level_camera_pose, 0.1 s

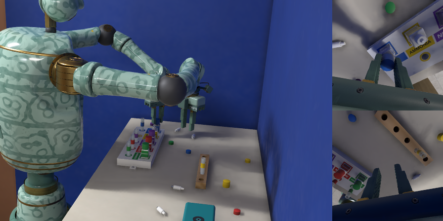R 108 557 1531, -1 100 1, 73 1 -68, 28. L -6 649 1836, 0 100 0, -82 0 -57, 25. Base. Camera 731, 2 31 95, 100 -5 0
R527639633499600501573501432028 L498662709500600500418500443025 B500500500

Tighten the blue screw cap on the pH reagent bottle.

L498662709500600500402500480000
